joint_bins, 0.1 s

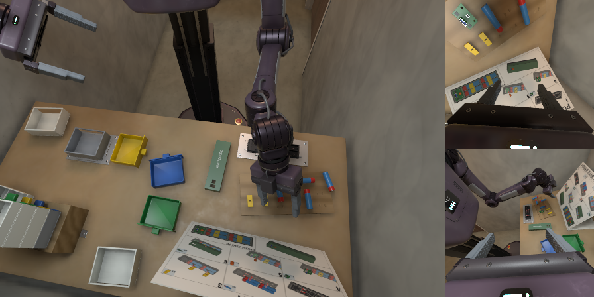R joints -38 73 60 141 -69 45 -109, 299 -173 449, 1 81 -59, 97 -14 -19, 110. L joints 6 9 -14 101 23 -70 135, 590 232 192, 59 14 -79, 44 76 47, 78. Torso joints 875. Base. Camera 692 113 806, -40 -3 -92, 4 100 -5

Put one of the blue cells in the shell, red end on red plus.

128 128 128 128 128 128 128 255 132 135 120 122 122 114 118 181 128 128 128 128
